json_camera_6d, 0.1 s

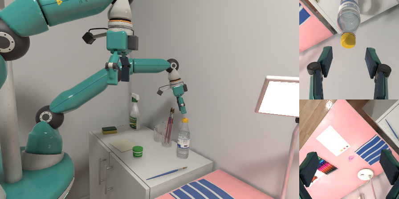R -83 -45 523, -4 98 18, 18 -17 97, 96. L 171 53 981, 26 95 18, -1 -18 98, 56. Camera 488, 4 -98 -18
{"right": {"position": [-0.083, -0.045, 0.523], "rotation": [-0.983, -0.073, 0.166, 0.177, -0.174, 0.969], "gripper": 0.096}, "left": {"position": [0.171, 0.053, 0.981], "rotation": [-0.964, 0.261, 0.040, -0.009, -0.184, 0.983], "gripper": 0.056}}

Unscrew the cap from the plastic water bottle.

{"right": {"position": [-0.083, -0.045, 0.523], "rotation": [-0.983, -0.072, 0.166, 0.177, -0.174, 0.969], "gripper": 0.096}, "left": {"position": [0.172, 0.053, 0.981], "rotation": [-0.963, 0.268, 0.041, -0.009, -0.181, 0.984], "gripper": 0.047}}
